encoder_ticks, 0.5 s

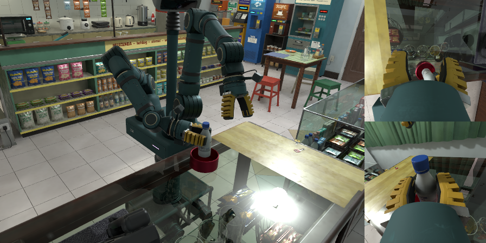R joints -40 63 27 91 86 39 40, 239 458 117, -49 87 -9, 87 49 0, 40. L joints 72 -28 8 117 -8 46 -159, 199 553 223, 18 43 -88, 98 -14 12, 62. Torso joints 161. Camera 862 1005 575, -61 -66 -44, -74 67 4
1593,2769,2358,3083,3028,2494,2505,40,2863,1724,2134,3375,1958,2568,241,62,161

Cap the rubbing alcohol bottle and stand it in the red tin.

1606,2813,2359,3088,3045,2497,2444,30,2862,1723,2133,3376,1958,2568,241,60,161
